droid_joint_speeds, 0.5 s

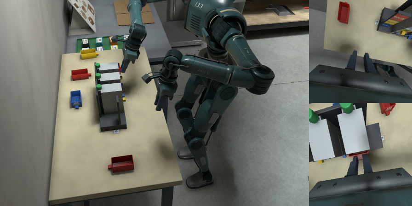R joints 87 1 -94 87 -115 84 88, 479 82 1018, 38 0 -93, 0 -100 0, 15. L joints 122 95 -115 120 85 -85 -156, 374 434 1079, 25 1 -97, -1 -100 -1, 22. Torso joints 477. Base. Camera 545 1293 1875, -13 -73 -67, -98 18 0

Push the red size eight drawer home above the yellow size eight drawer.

[0.00, -0.01, 0.01, -0.09, 0.01, -0.02, -0.07, 0.72, 0.00, 0.00, 0.00, 0.00, 0.00, 0.00, 0.00, 0.80, 0.000, 0.000, 0.000, 0.000]
